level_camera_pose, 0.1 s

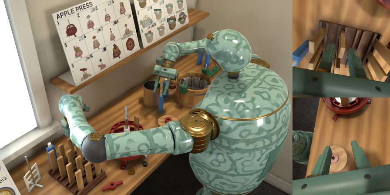R 72 873 1237, -27 75 -60, -91 -1 40, 41. L -280 926 928, 0 100 0, 77 0 -64, 28. Base. Camera 1057, 0 59 81, 100 -1 0
R518718559473575440409499540041 L430732482500600500577500436028 B500500500

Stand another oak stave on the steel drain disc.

L430735482500600500577500436028
